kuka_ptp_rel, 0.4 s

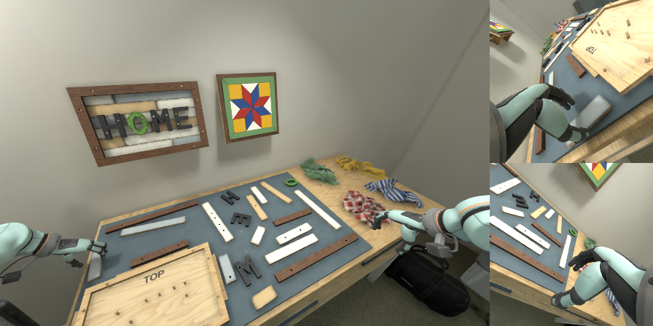R joints -8 89 15 127 92 -69 48, 398 -377 218, 0 -1 -100, 99 17 -1, 58, tips 13 4 105, 18 75 106, 3 75 105. L joints 18 65 -8 64 130 -89 -56, 430 514 47, 1 -2 -100, -51 86 -2, 48, tips 13 -9 104, 18 -70 105, 3 -70 105. Torso joints 273. Base. Head 0 27. Camera 134 0 622, 84 0 -54, 0 -100 0

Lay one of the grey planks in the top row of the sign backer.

R: PTP_REL {A1 -0.08, A2 -0.03, A3 0.10, A4 0.03, A5 0.00, A6 -0.03, A7 0.00}
R: GRIP(58.2)
L: PTP_REL {A1 1.06, A2 -1.83, A3 -0.55, A4 -2.65, A5 -1.43, A6 0.62, A7 -1.64}
L: GRIP(47.6)
